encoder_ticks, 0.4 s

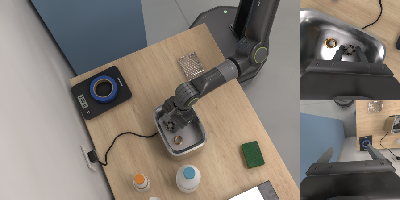R joints 119 -6 6 26 -116 32, 613 73 523, 0 0 -100, 0 100 0, 110. L joints 31 41 64 -146 77 8, 631 542 91, 36 13 -92, 31 -95 -1, 41. Torso joints 860. Camera 776 901 1480, -8 -33 -94, -92 40 -6
3400,1975,2116,2345,731,2410,110,2401,2520,2773,382,2925,2144,41,860

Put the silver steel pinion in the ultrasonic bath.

3397,1975,2123,2345,728,2411,110,2401,2519,2771,383,2925,2143,52,860
